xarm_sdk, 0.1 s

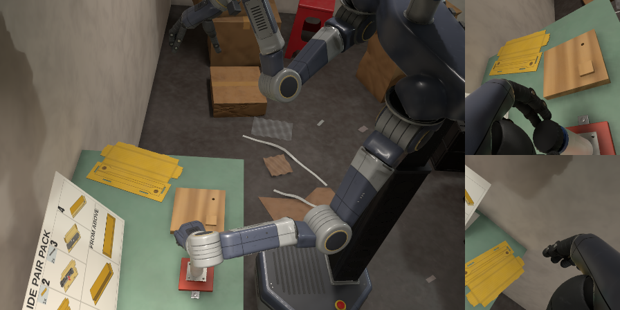R 542 -116 519, 0 0 -100, 100 0 0, 96, tips 15 -12 123, 21 106 124, 4 106 125, -13 107 122, -28 104 102. L 539 287 159, 0 0 -100, -29 96 0, 36, tips 14 -20 124, 24 -72 125, 6 -71 125, -10 -43 56, -22 -42 51. Base. Camera 546 842 1173, -9 -66 -75, -100 6 7
right.set_servo_cartesian([541.9, -115.9, 518.9, -179.9, 0.1, 90.0])
right.set_gripper_position(850)
right.move_thumb(14.9, -12.0, 123.1)
right.move_index(21.1, 105.7, 124.2)
right.move_middle(3.9, 106.3, 125.3)
right.move_ring(-12.6, 106.7, 121.6)
right.move_little(-28.2, 104.4, 102.2)
left.set_servo_cartesian([539.1, 286.8, 159.0, -179.8, -0.2, -162.8])
left.set_gripper_position(322)
left.move_thumb(14.3, -20.0, 124.3)
left.move_index(24.0, -71.7, 125.0)
left.move_middle(6.0, -70.9, 125.2)
left.move_ring(-10.4, -42.7, 56.0)
left.move_little(-21.9, -42.0, 50.9)
base.move(0.0, 0.0, 0.0)

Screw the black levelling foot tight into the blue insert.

right.set_servo_cartesian([541.5, -115.8, 519.0, -179.9, 0.1, 90.0])
left.set_servo_cartesian([539.3, 287.3, 159.1, -179.8, -0.2, -139.3])
left.set_gripper_position(401)
left.move_thumb(15.2, -15.5, 124.3)
left.move_index(23.9, -75.3, 125.0)
left.move_middle(6.0, -77.9, 125.2)
left.move_ring(-10.4, -42.7, 59.0)
left.move_little(-20.9, -40.0, 54.0)
